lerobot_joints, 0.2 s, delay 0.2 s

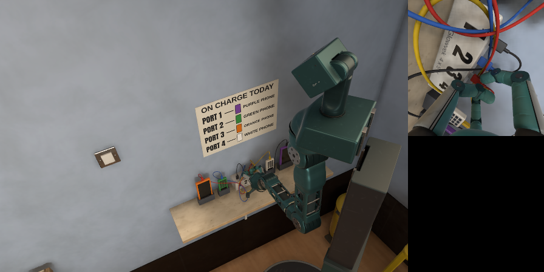R joints 31 -13 103 -1 -57 1, 432 -220 76, 80 -51 -30, 26 -15 95, 23, tips 0 25 114, 15 9 136, -15 9 137. Torso joints 817. Base. Camera -116 713 1285, 51 -57 -65, -81 -58 -12
{"j1.pos": 31.4, "j2.pos": -13.3, "j3.pos": 102.5, "j4.pos": -1.1, "j5.pos": -56.7, "j6.pos": 1.3, "grip.pos": 16, "thumb_x.pos": 0.0, "thumb_y.pos": 25.0, "thumb_z.pos": 114.1, "index_x.pos": 15.1, "index_y.pos": 8.7, "index_z.pos": 136.1, "middle_x.pos": -15.4, "middle_y.pos": 8.9, "middle_z.pos": 136.7, "t1.pos": 816.9, "forward.pos": 0.0, "left.pos": 0.0, "turn_left.pos": 0.0}

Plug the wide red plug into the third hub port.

{"j1.pos": 31.4, "j2.pos": -13.1, "j3.pos": 102.1, "j4.pos": -1.2, "j5.pos": -56.6, "j6.pos": 1.3, "grip.pos": 1, "thumb_x.pos": 0.0, "thumb_y.pos": 15.5, "thumb_z.pos": 122.9, "index_x.pos": -7.9, "index_y.pos": -4.3, "index_z.pos": 116.1, "middle_x.pos": 7.7, "middle_y.pos": -5.2, "middle_z.pos": 115.7, "t1.pos": 816.7, "forward.pos": 0.0, "left.pos": 0.0, "turn_left.pos": 0.0}
